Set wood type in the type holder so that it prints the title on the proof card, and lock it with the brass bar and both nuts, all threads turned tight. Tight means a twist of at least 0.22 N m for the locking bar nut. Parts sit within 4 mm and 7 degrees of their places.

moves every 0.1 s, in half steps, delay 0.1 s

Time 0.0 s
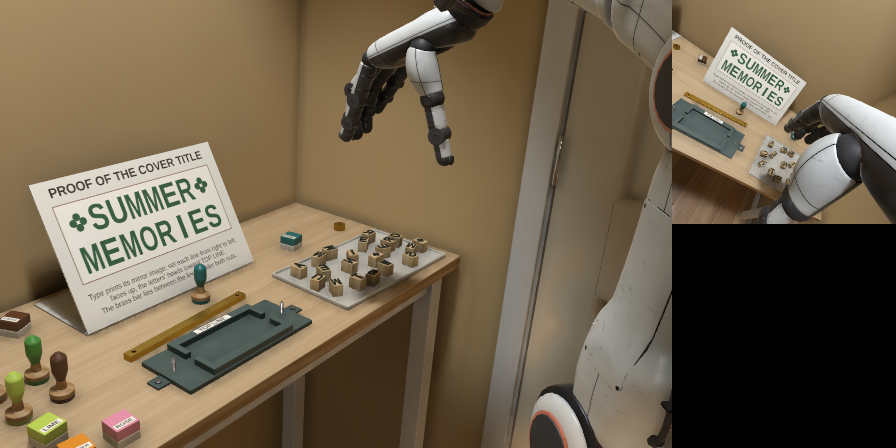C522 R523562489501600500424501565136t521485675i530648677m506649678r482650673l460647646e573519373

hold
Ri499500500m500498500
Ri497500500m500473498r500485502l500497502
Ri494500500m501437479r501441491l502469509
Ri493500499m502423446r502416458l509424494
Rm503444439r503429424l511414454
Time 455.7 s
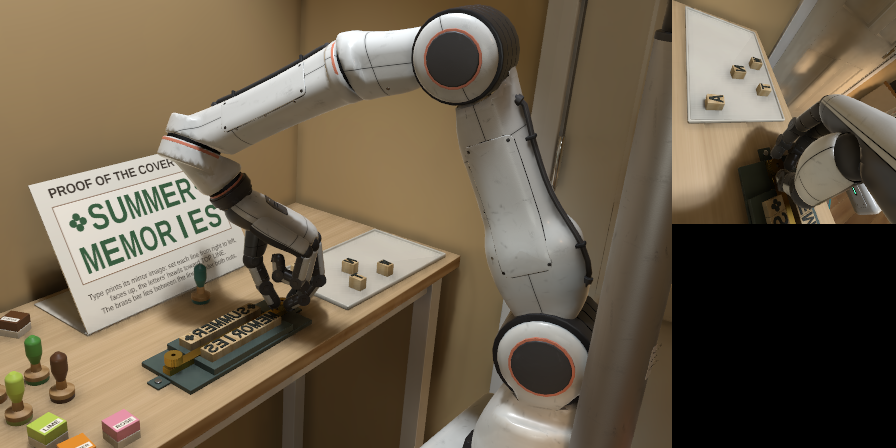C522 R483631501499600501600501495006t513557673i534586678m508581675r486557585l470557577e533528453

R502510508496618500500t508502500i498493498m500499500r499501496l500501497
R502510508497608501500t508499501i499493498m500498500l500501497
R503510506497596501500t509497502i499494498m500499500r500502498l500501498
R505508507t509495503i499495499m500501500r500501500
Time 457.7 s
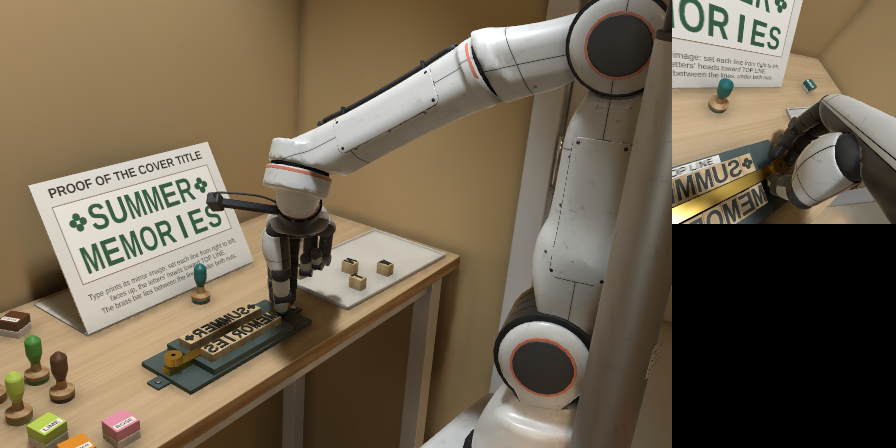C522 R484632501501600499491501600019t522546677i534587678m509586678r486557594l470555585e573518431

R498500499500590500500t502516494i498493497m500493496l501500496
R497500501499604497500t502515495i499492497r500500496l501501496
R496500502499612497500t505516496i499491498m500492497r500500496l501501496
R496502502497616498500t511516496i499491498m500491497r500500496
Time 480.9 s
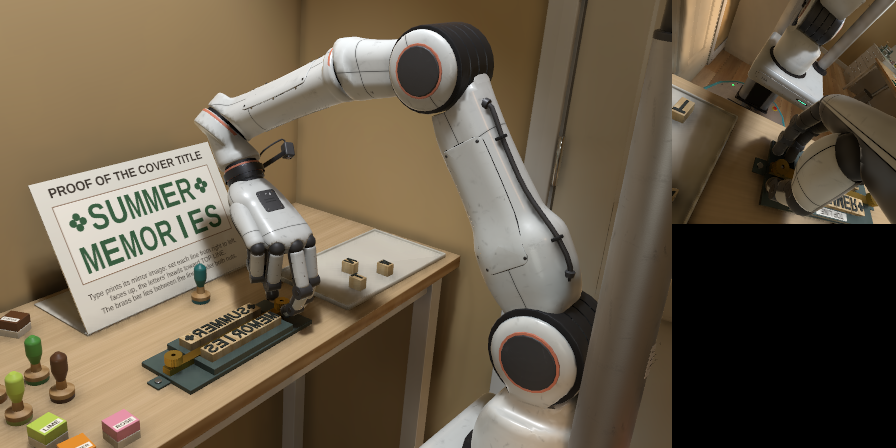C522 R484633503500600500565500424035t521539676i534594678m509596678r486556587l469556579e533531463

Rr500501505l500500504
Rr500500503l500500503
Rr500500503
hold
R501496498l501499501
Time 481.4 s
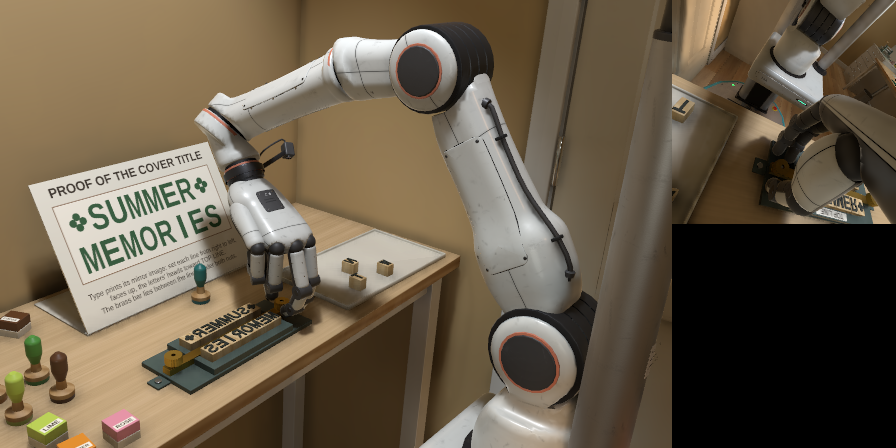C522 R484633503500600500565500424035t521538676i534594678m509595678r486557593l469556584e533531463

R499492495
R499490495
R499492497
hold
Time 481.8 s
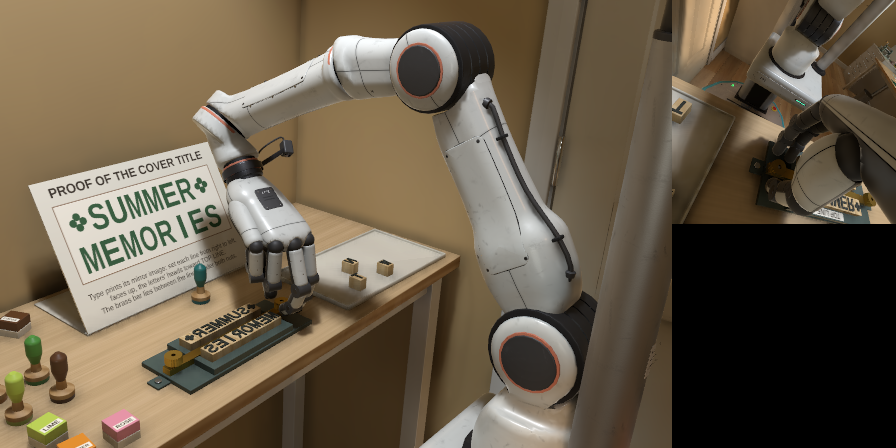C522 R484631502500600500565500424035t521538676i534594678m509595678r486557594l470555585e533531462

hold
R503498499
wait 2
R501504498498466499500i499501500
R500510500498430496500t501505499i499498500m500497499r500500498l500501499
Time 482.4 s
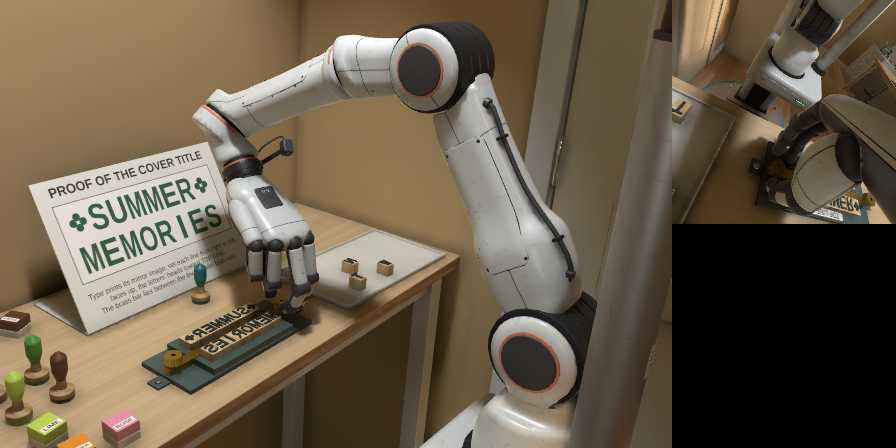C522 R484632502500600500572500431035t521538676i534594678m509595678r486557594l470555585e532531462

R498508499499404495500t500501500i500499500m500498500r500501500l500501500
R499502497500394493500t500503500i500499500r500500499
R500498496501400494500t501511498i499495499m500495499r500500497l500500498
R499500497502418492500t500502500i500496500m500496500r500500501l500499500
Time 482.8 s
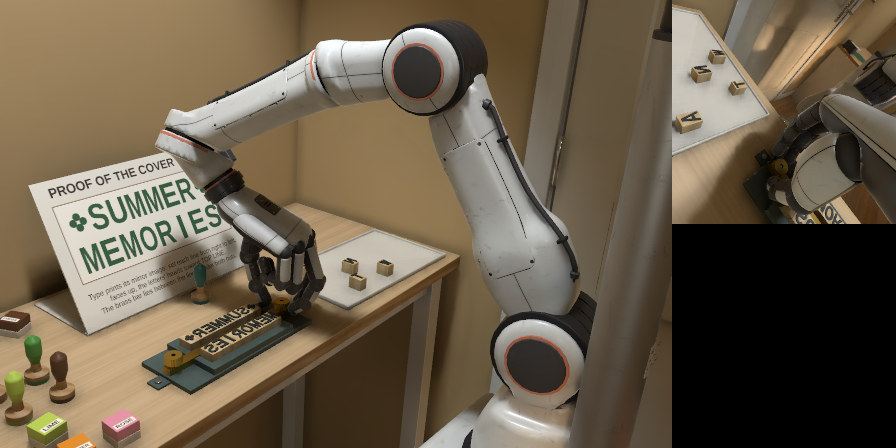C522 R483633502504600499599496489031t521541676i534593678m509593678r486557593l470556584e530530456

R500500500503454495500t500501501m500496500r500500501
Rt499494502i501498501m500497501
Ri500497501m500496501
R502498501500502500500t500497500i500496500m500496500
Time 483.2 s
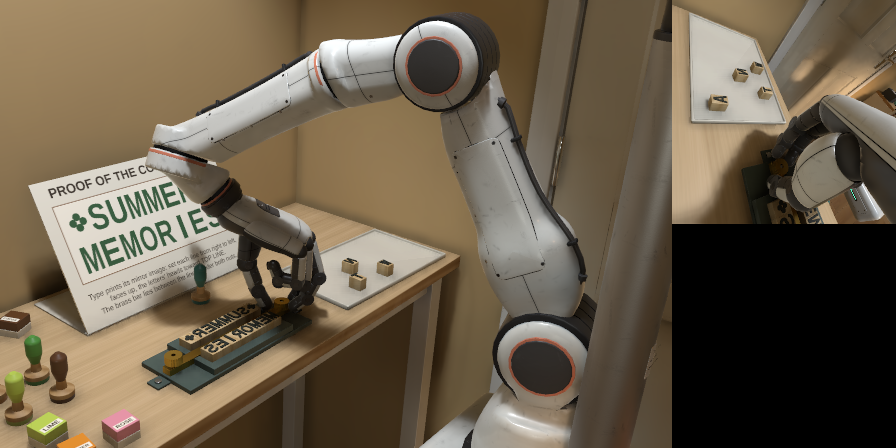C522 R483633502507600501598493518024t521542677i534588678m509587678r486557593l469555584e532528450

R500498500500502500500i500494500m500500499
R501500498500504500500i500494500m500500499
Rt500504499i500498499m500497499
R502498501500504500500t501516496i498493497m500491497r500500497l501501498
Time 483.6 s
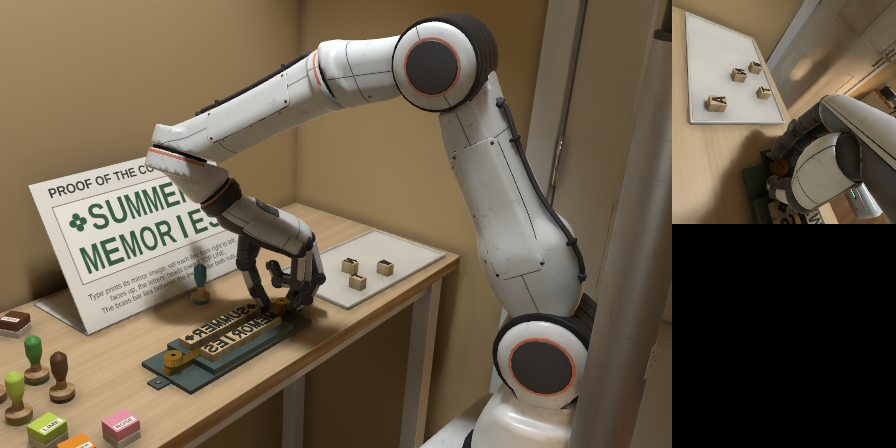C522 R483633502507600501598493516023t522541676i534584679m509587678r486557593l469555584e532528450

R500498500500512500500t502527492i497488495m499486495r500500496l501501496
R500498500500526500500t503528490i497486494m499484493r500500496
R502498501500542500500i497486495r500500496l501501496
R502498501499556502500t504526491i498485495m499483493r500500496l501501497
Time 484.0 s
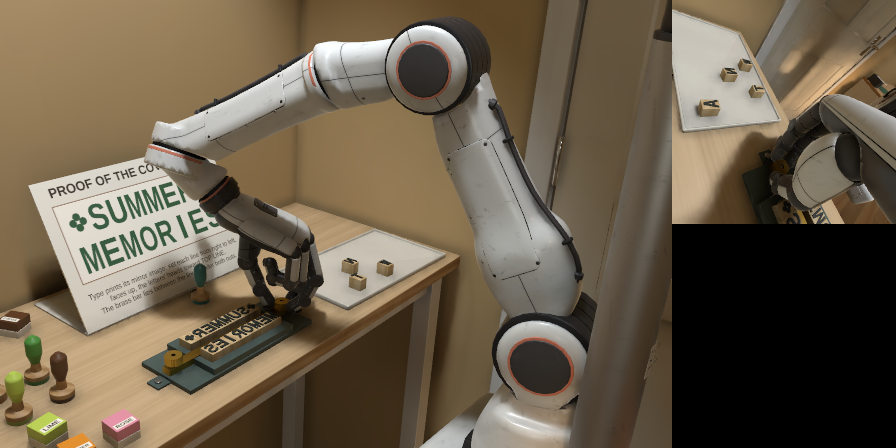C522 R483633502507600500600493497014t519549675i533582677m509586678r486557589l470556580e529530454

R503498502499568502500i498486495r500501496l501501497
R503498502497572501500t507526490r500501496l500501497
R504498500497568501500t508526491i497489496m500483492r500501496l500501497
R503498499499564502500
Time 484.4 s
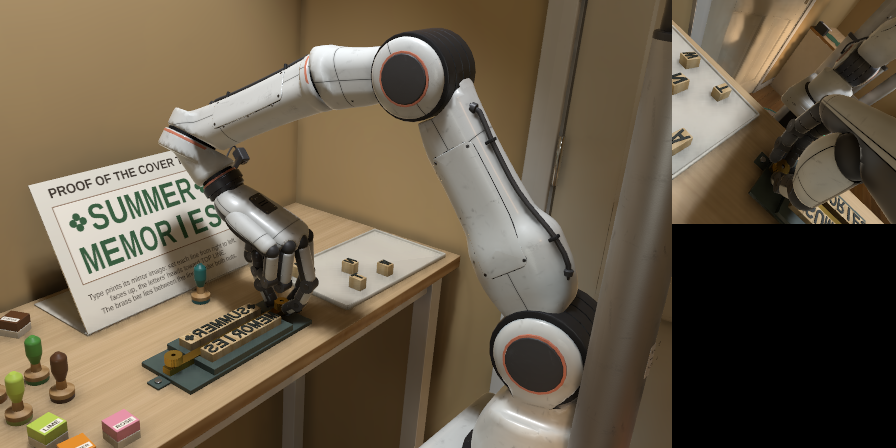C522 R484633503506600497585493448012t517550675i534579676m508587679r486558584l470558576e527534462

R502496497499554502500t510526491m500480491r499501497l500501497
R500496496499542502500t509525491i497493497m499478490r499501497
R499498495499524502500
Rt503524491m498476489r500502498l500501499
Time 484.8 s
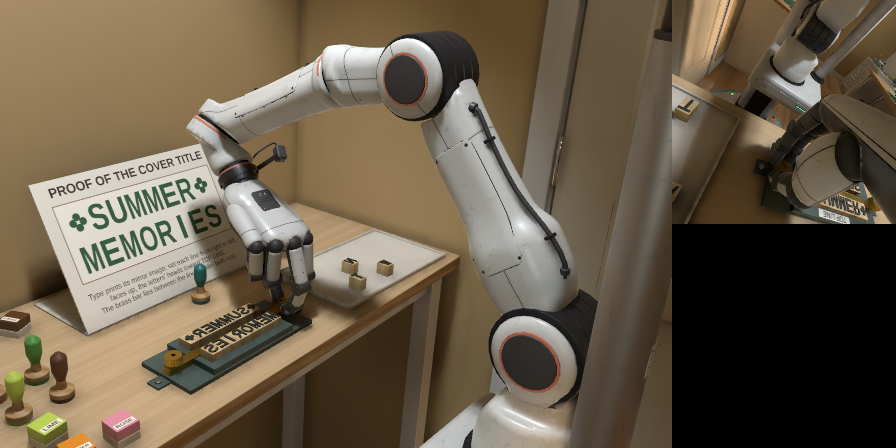C522 R485633504506600496565493425008t526553674i533577676m510588679r486559581l469559573e529534466

Rt497519492
hold
Rt497515495i499496499m498482492
R495496493t499505499i500499500m499494498
R495494493t500499500i500501500m500501500r500499500
R495492493502500504500
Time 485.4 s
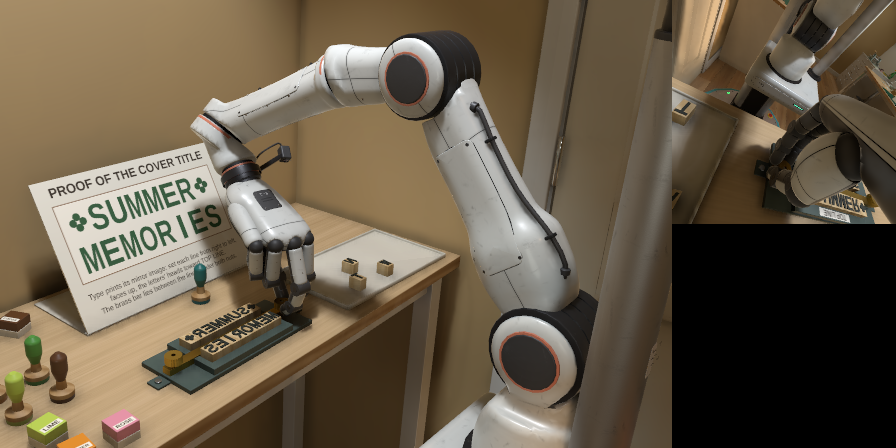C522 R485633503505600495564493424009t527553675i533577676m509589679r486560579l469560572e530534466

R495490493505500507500t499499499i499501499m501502499
R498490492507500508500t499499500i499500499m500502500
R498490492508498507500t498494500i499505499m500505499r500500502l500499502
R498492492504498505500t495488501i500510500m500505499r500499506l501498505
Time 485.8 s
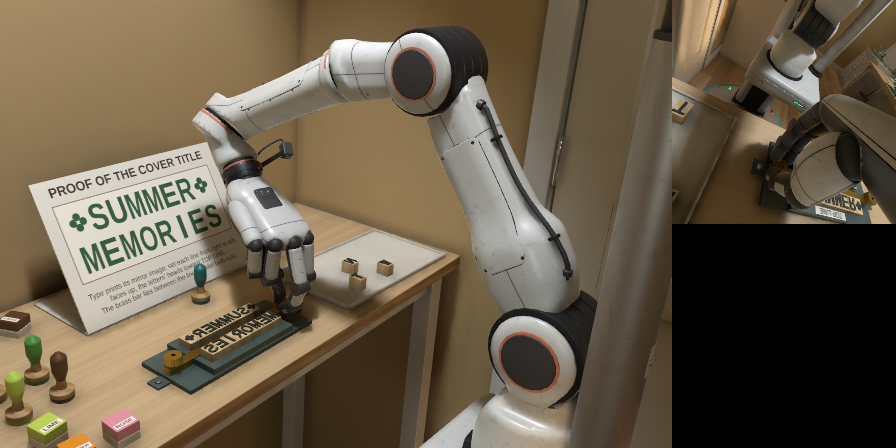C522 R484632503502600498564498423015t528550674i534583677m510591679r486559580l469560572e532532464

Rt494486501i500512500m500503499r500499505l501497507
Rt496493502i500510501r500498509l500499504
Ri500503501l501497505
Rt499501501r500499506l501498504
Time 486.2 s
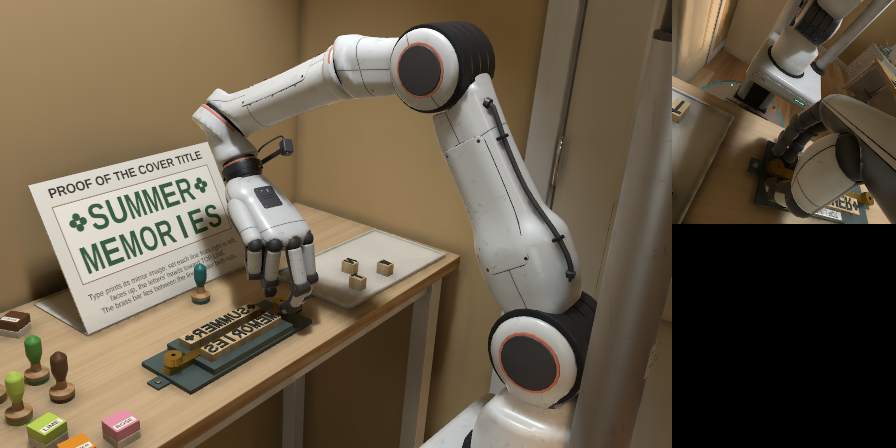C522 R483631502500600500565500424038t522537676i533596677m510595678r486557588l469557579e533531462

Rm499499500l501498504
R503502499500484500500t499502500i500497500m499497500r500500503l500500503
R503508499499456497500t500505499i500499500m500498499r500501501
R501508498499430497500t500502500i500499500m500498500r499500501
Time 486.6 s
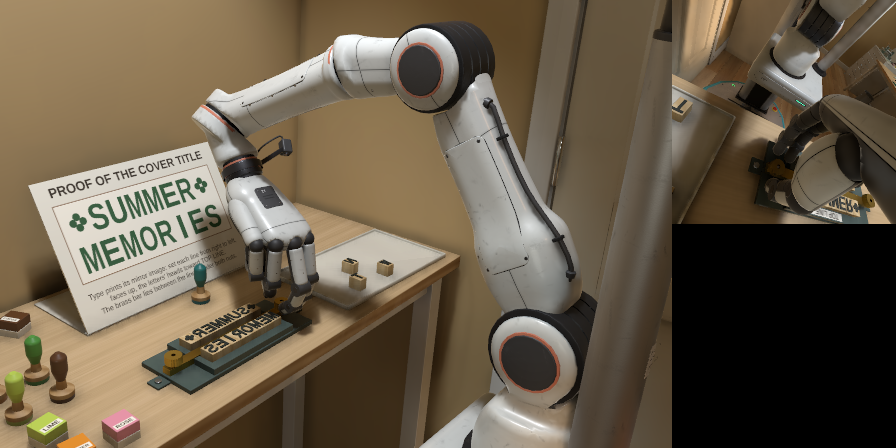C522 R484631502500600500568500427035t521538677i533595678m509594678r486557593l470555583e533531462

R499504497499412497500t500503500i500499500m500498500
R500500496502408497500t501509498i500496499m500495499r500500498l501501498
R500500496502416497500t500504500i500496500m500496500r500501500l501500500
R502500497502444497500t500503500i500496500m500495500r500500501
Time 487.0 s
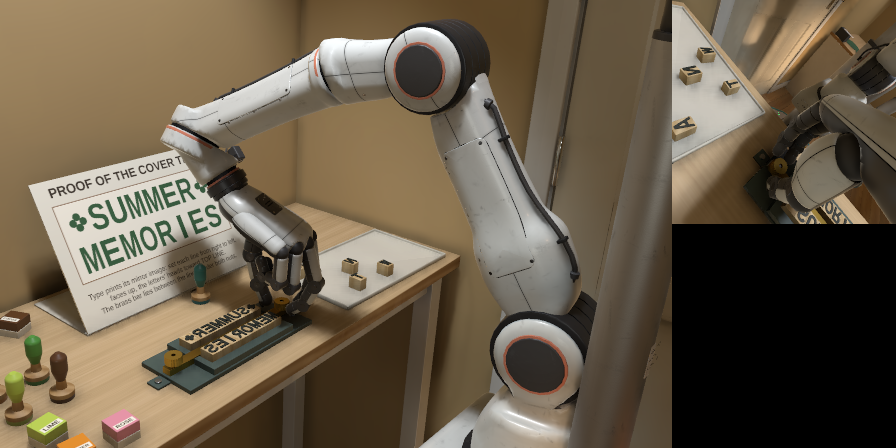C522 R483633502502600499599498487024t522546676i533591677m509590677r486557593l470555583e532529453

Rt499495501
Ri500496500m500495500
R502498501i500496500m500495500
R500498500500502500500t500499500i500496500m500499500
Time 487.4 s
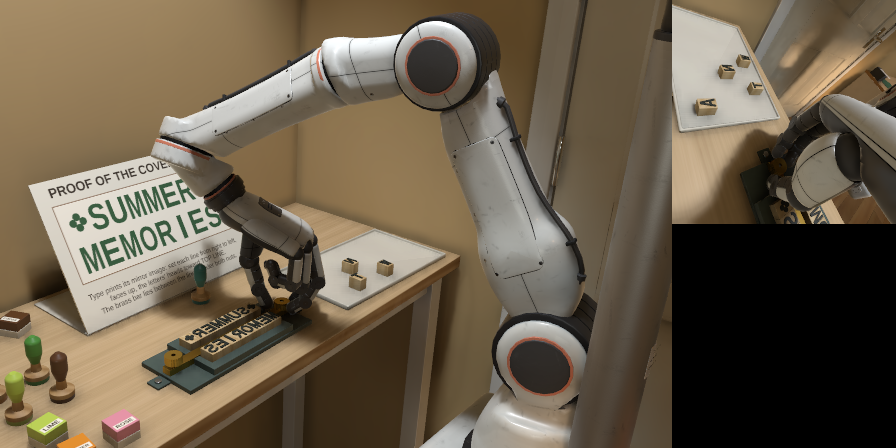C522 R483633502503600500600497504023t521543677i533588678m509586678r486557594l470555584e533528451

R496498500500502500500t501507498i500498499m500497498r500500499
R491500500500504500500t502519495i499493497m499492496r500501496l500501497
R490500501500506500500t503529490i498487495m499486493r500500496l501500496
R490498501500516500500t502526491i497484495m499485493r500500496l501501496
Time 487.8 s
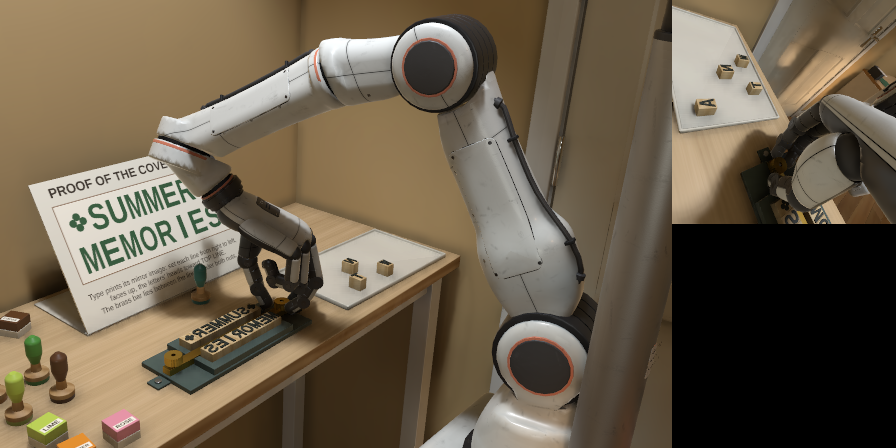C522 R483633501504600500600496502017t522549675i534588678m509585678r486557593l470555584e531528452

R493498505499536502500t502522492i497483495m500484493r500500496l501501496
R493498508499558502500i496482494r500500496
R497498510499574502500t505520493m500483493r500501496l500501497
R497498510501578503500m499481492r500501496l500501497
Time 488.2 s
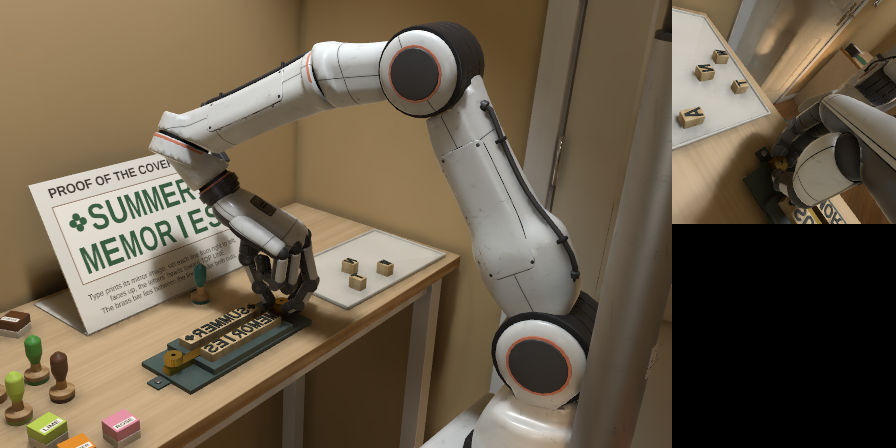C522 R482633502504600499597496476013t519554674i535588678m509587678r486557587l470557578e528531457

R499498511501570503500t509520492m499480491r500501496l500501497
R500496512500556504500
R500496509500538504500i496482494r500501497l500501497
R499498506501524503500
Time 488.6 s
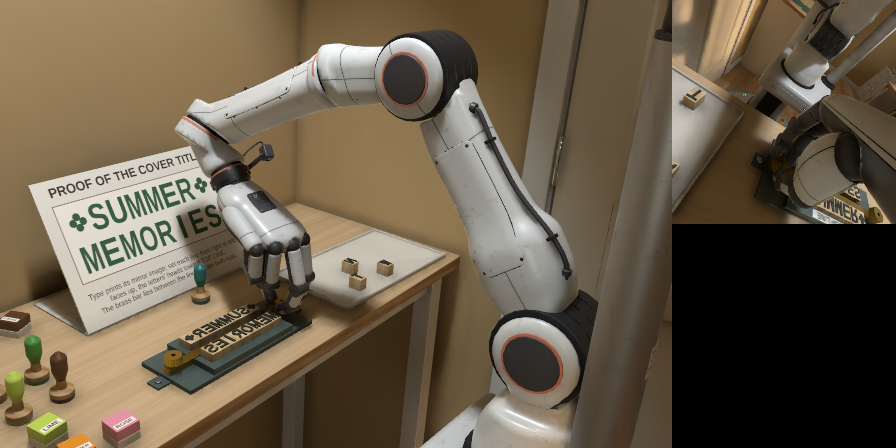C522 R483633503504600498572496431012t517555673i535588678m509587678r486558583l470558575e529534464

R497498505501512503500t511520493r499502498l500501498
hold
R495498504
Rm498479490r500502499
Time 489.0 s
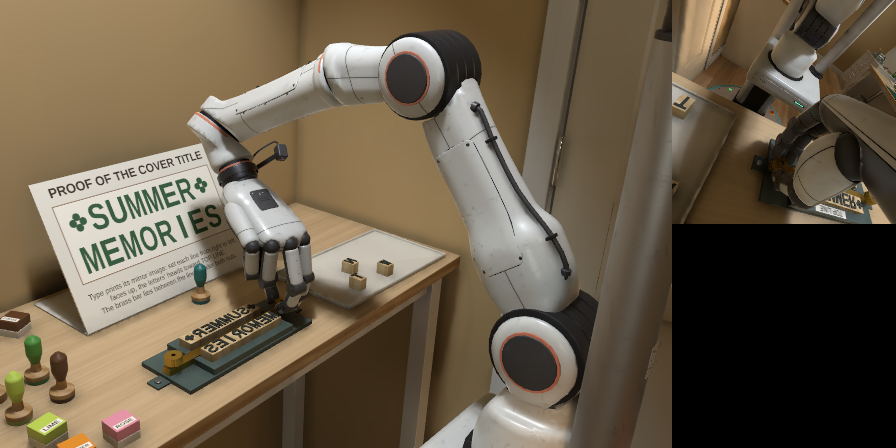C522 R483633503503600497565495425012t521554674i535587678m509588679r486559580l469559572e530534465

R497498501t503510497i497492498m499489496r500501499
R503496495t499500500i501500500m500499500r500499500
R505494491t499499500i500501500m501501500
R506492494502502504500t499500499i500502500m501502500
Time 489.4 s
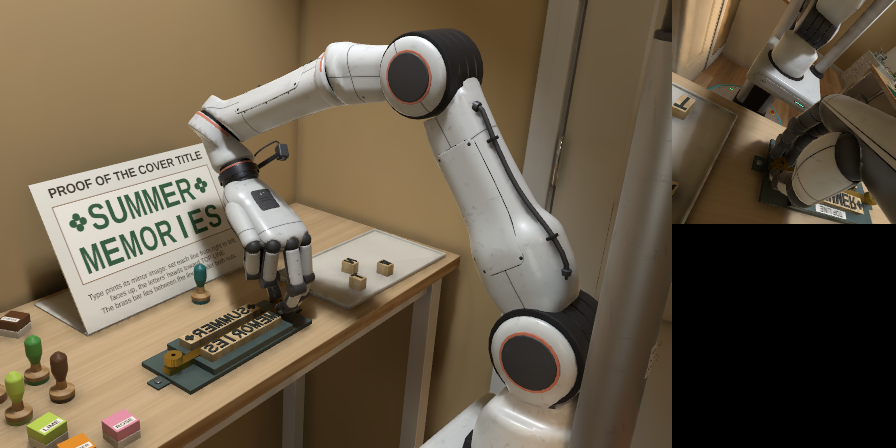C522 R483633503502600497565497424015t522551675i536587678m509588679r486560580l469559572e531533464

R505492496502502504500t499500499i500503500m500503500
R505490496503502502500t499500499i500503500m500503500
R504494498503500502500t499493501i500506500m500506500r500500504l501498505
Rt500490501i499504500m500504499r500499505
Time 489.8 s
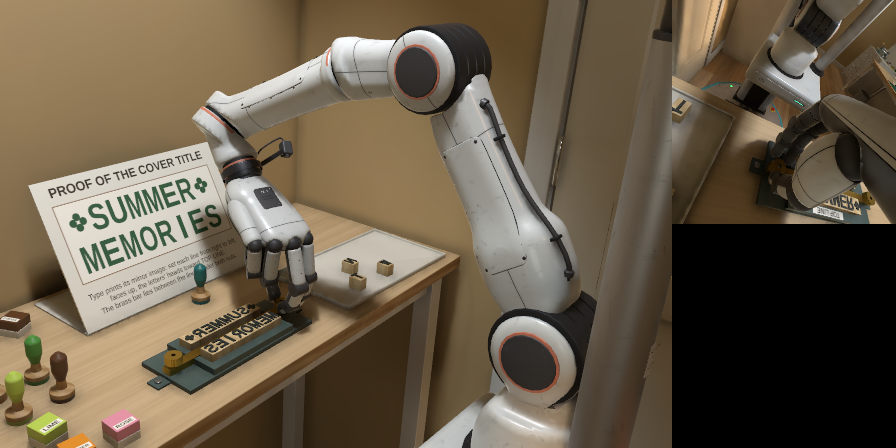C522 R484631502500600500565500424021t521549674i536591678m509592679r486559580l469559572e533531462

Rt500489502l501497505
Rt500495501i499501500r500499508l501499506
hold
R503492499t500502500i499498500m500499500r500499507l500500506
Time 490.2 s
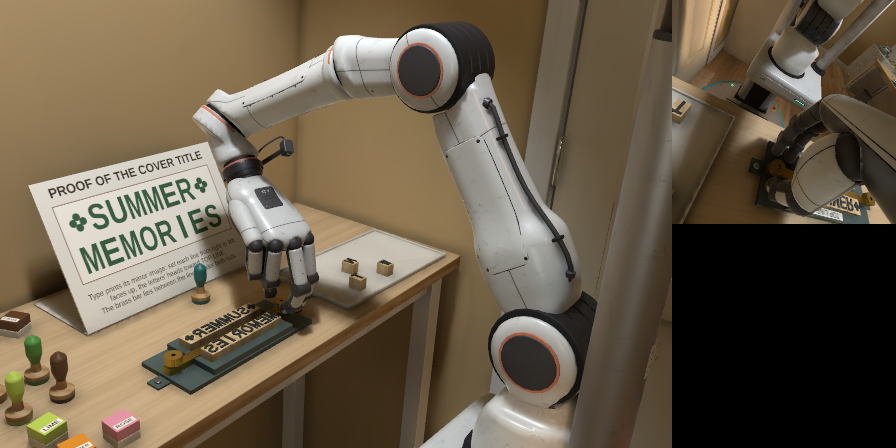C522 R484631502500600500565500424035t521538676i535594678m509595678r486558587l470556579e533531462

R503480499t501506499i499496499m500497499r500500502l500500502
R499470497500496500500t500501500i499499500m500499500r500500502l500500502
R497468494500490500500t500505499i500498499m500497499r500500499l501500499
R492476486500476500500t500499500i500501500m500500501r500500501l501500501
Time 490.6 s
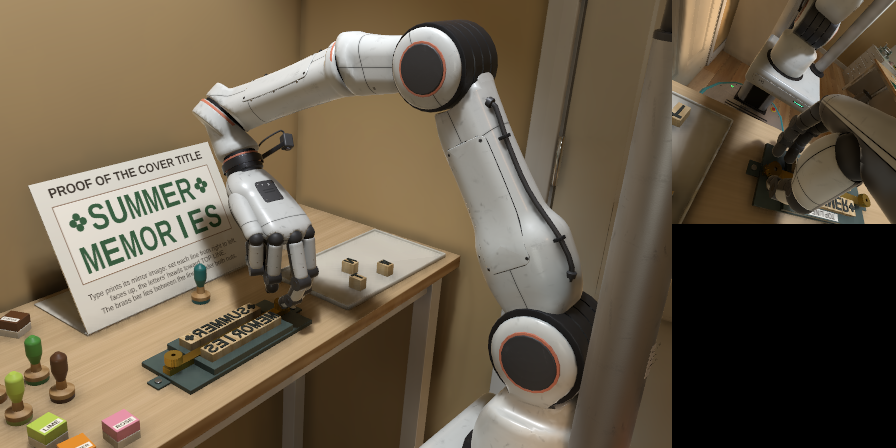C522 R484628502500600500566500425029t522542676i533592678m509593677r486557593l469556584e534530462

R486488476500454500500t500503500i500498500m500498500r500500499l501500499
R478498467500436500500t500497501i500501501m500501501r500500501l500500501
R473500459503426499500
R472500456503420499500m500501500
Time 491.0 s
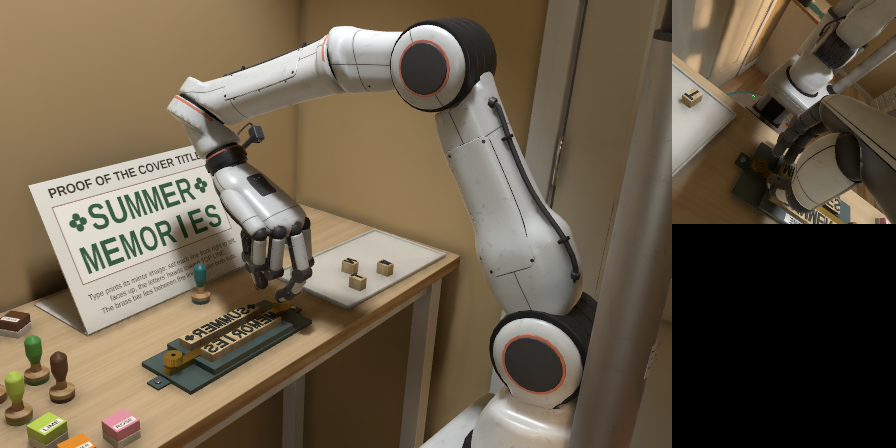C522 R479625496499600499590500457029t522542676i533592678m509592678r486557593l470556584e531529454

R472498456503420499500
R472498456501418498500
R472498456500416500500
R472498456502418501500
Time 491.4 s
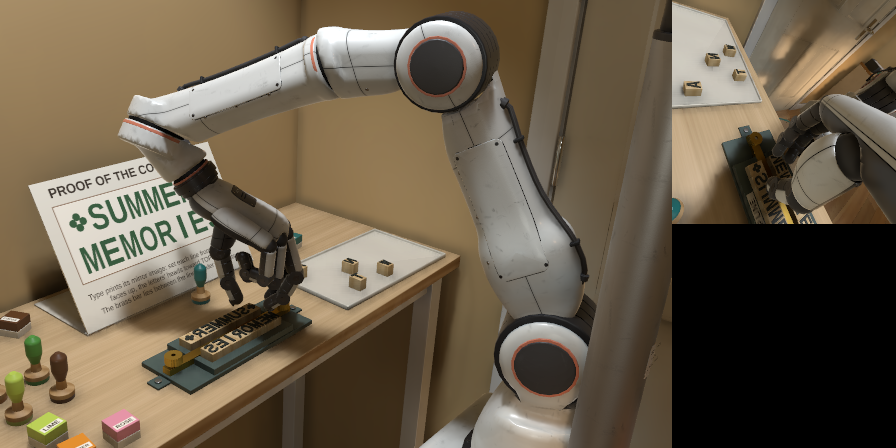C522 R473625488500600500599500510031t521540677i533592678m509593678r486557594l470556584e532527446

R472498456502418501500
R472498456502418501500
R473498459499420502500
R471496458499420502500
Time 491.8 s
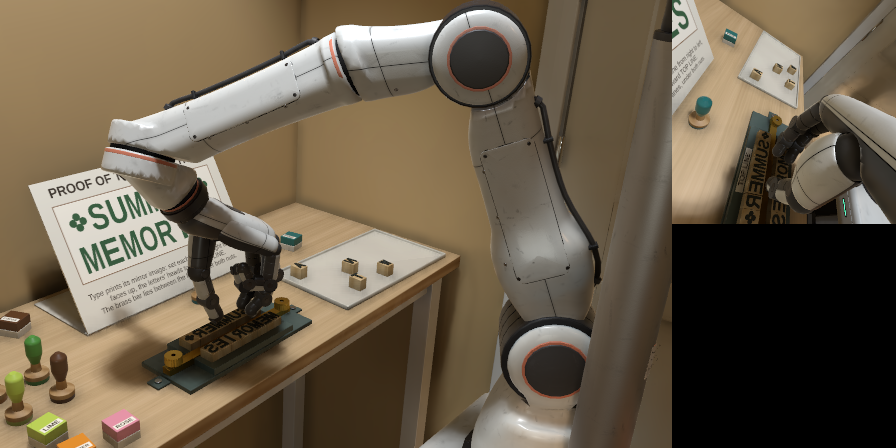C522 R466625479501600500574499568031t521540677i533592678m509593678r486557594l470556584e540523437

R471496458501418503500
R471498458501418503500
R473498459500420504500
R473496459498420503500
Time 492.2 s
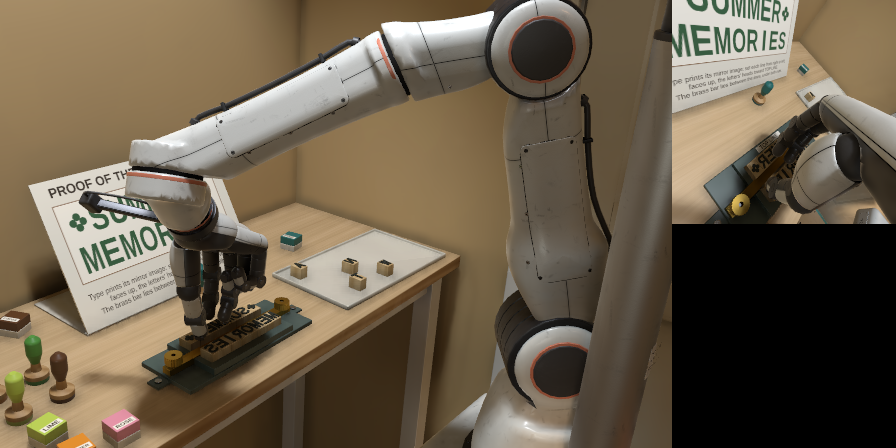C522 R458625468501600501511499599031t521540677i533592678m509593678r486557594l470556584e555519433

R474496460498420503500
R475498463500426504500
R478502469500438504500
R484506479498456503500
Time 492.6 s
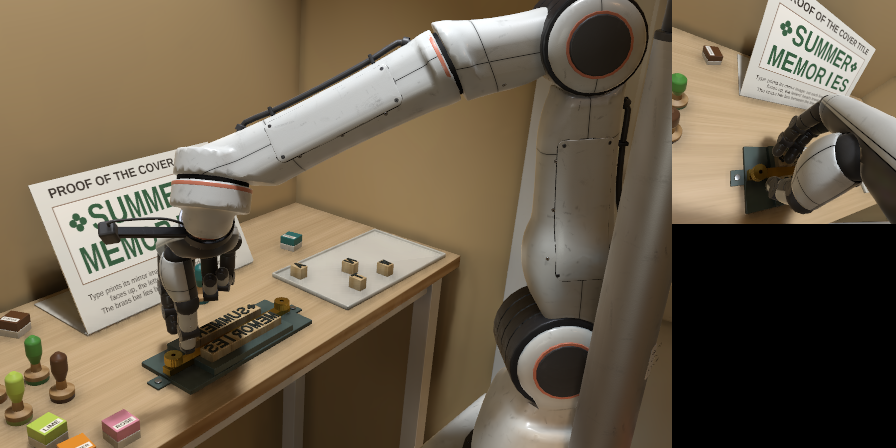C522 R452625459501600501454499589031t522540677i533592678m509593678r486557594l470556584e566518433

R492510491498476503500
R499508497498490503500
hold
hold
